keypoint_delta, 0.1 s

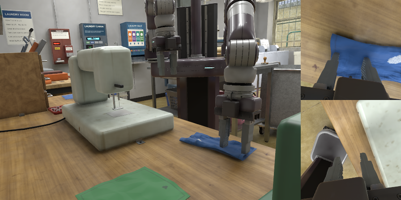R 59 66 778, 1 100 -4, -93 0 -36, 36. L 198 234 499, -7 100 -6, -69 0 73, 45. Camera 1029, -1 21 98, 100 6 0

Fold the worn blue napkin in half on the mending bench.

R500500499 L500504500496500504503500498
